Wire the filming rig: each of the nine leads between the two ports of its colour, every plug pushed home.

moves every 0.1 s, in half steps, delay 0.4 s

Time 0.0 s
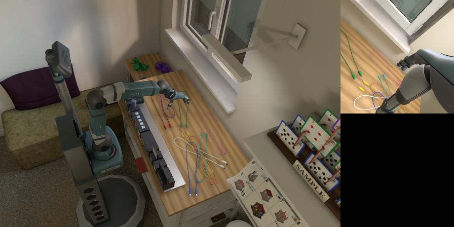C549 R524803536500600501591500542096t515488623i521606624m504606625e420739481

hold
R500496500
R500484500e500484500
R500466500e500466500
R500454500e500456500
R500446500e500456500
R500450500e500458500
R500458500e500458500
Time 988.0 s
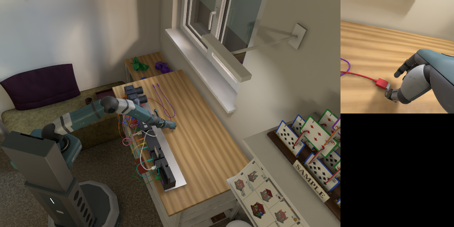C549 R516882556502591542600501493020t515522624i515571625m506543575e428776506

R500514500
hold
hold
hold
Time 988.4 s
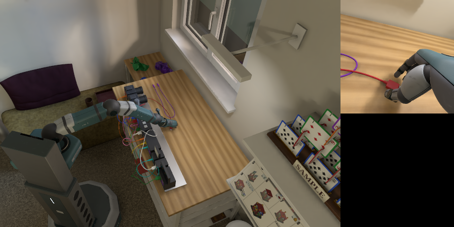C549 R518888562500591540600502496020t515522625i515571625m506543575e428784508

Rt500507500i500496500
hold
Ri500496500
Rt500505500i500496500
Rt500505500i500496500
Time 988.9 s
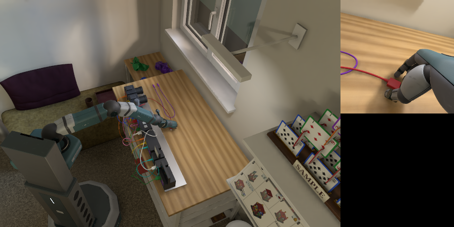C549 R518890562500591541600502496020t515522625i515571625m506543575e429786508

Ri500496500
Rt500505500i500495500
Rt500502499i500498499
Rt500506498i500495498m500500498
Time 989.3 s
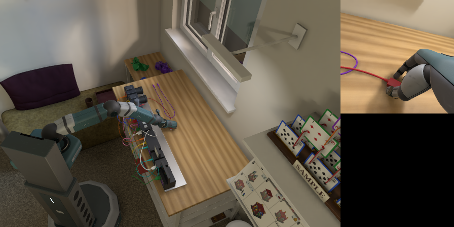C549 R518890562500591541600502496011t515529625i515567625m506543574e429786508

Rt500507498i501494498m500500497
Rm500500497
R500500500m500500497
Rm500500497
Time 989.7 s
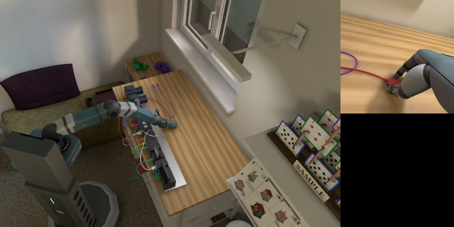C549 R518890562500591541600502496007t515532625i515564625m506543574e429786508

Rm500500497
hold
Rt501506498m500500497
R500502500
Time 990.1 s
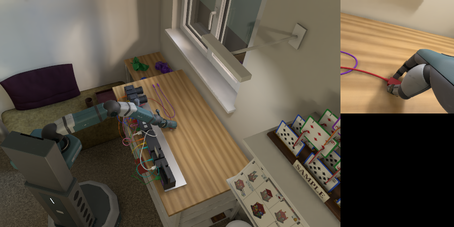C549 R518890562500591541600502496006t515533624i515564625m507544570e429786508

R500504500
Rm500501498
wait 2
Rt501510497i501490497
Rt501516495i502484495m500500499
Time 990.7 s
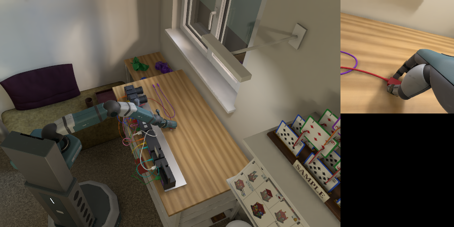C549 R518890562500591541600502496006t515533624i516564625m507544566e429786508

hold
Rm500500498
hold
Ri503484495
R500502500
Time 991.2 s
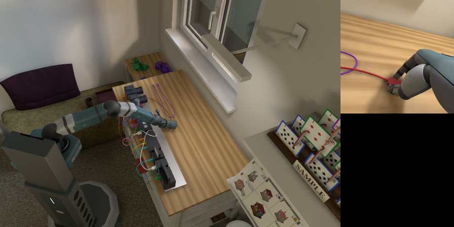C549 R518890562500591541600501496005t515533624i515563625m507545564e429786508

R500496500
R500488500
R502474496
R505464490499498498500
R516456473495496497500
R529454451488494495500
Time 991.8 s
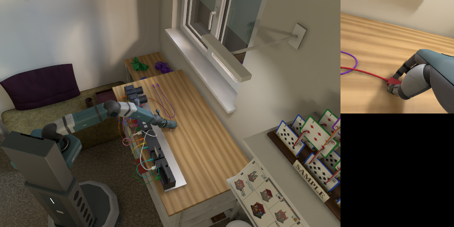C549 R518890562500591541600502496005t515533624i516563625m507545563e429786508

R541448429483492493500
R549448414481490493500
R552450411479490494500
R549454417479490494500t503516495
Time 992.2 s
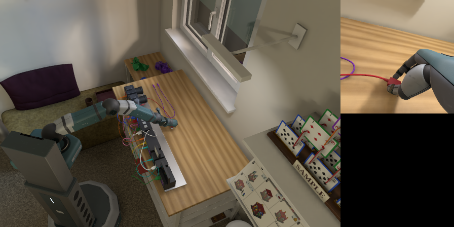C549 R519883559501592539600500497005t515533624i516563625m507545563e428780507

R538466437485492495500
R524478458492496497500
R513490478496498498500
hold
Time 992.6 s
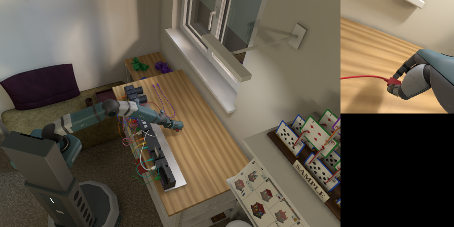C549 R529872542503597526600495504005t515533624i516563625m507545563e430775499

hold
hold
hold
B504500502
